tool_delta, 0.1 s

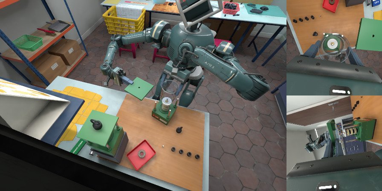R -75 568 496, 81 1 -58, -1 100 0, 9. L 130 515 416, -22 94 -25, -74 1 67, 84. Base. Camera 816, -1 81 59, 100 1 0

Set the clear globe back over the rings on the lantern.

R500500500500500500491 L488500534500500500493 B500500500
